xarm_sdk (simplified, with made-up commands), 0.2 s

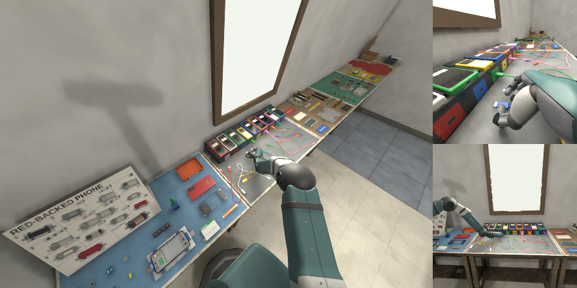R 538 564 16, -3 72 -69, 100 6 2, 14, tips 17 26 107, 17 68 108, 6 44 74. Base. Head 52 50. Camera -13 234 825, 40 51 -77, 79 -62 0
arm.set_servo_cartesian([537.8, 564.3, 16.1, 178.6, -46.0, 94.7])
arm.set_gripper_position(127)
arm.move_thumb(17.4, 26.4, 106.7)
arm.move_index(17.2, 67.9, 108.0)
arm.move_middle(6.0, 43.6, 74.2)
base.move(0.0, 0.0, 0.0)
head.move(52.0, 50.0)

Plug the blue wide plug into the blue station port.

arm.set_servo_cartesian([539.0, 566.8, 9.4, 178.5, -46.0, 94.7])
arm.set_gripper_position(125)
arm.move_thumb(17.4, 26.3, 106.7)
arm.move_index(17.2, 68.3, 108.1)
arm.move_middle(6.6, 43.3, 74.4)
